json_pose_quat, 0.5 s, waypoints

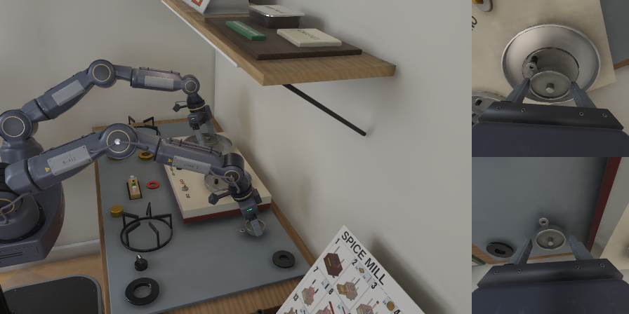R 749 -324 50, 36 -4 -93, 9 100 0, 76. L 723 139 122, 25 -19 -95, 64 77 1, 83. Base. Camera 348 -1190 827, 31 81 -50, 94 -33 4
{"right": {"position": [0.749, -0.324, 0.050], "rotation": [0.181, 0.045, 0.982, -0.010], "gripper": 0.076}, "left": {"position": [0.723, 0.139, 0.122], "rotation": [0.151, 0.338, 0.928, -0.050], "gripper": 0.083}, "base": [0.000, 0.000, 0.000]}

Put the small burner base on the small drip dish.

{"right": {"position": [0.749, -0.323, 0.043], "gripper": 0.057}, "left": {"position": [0.723, 0.139, 0.112], "gripper": 0.075}}
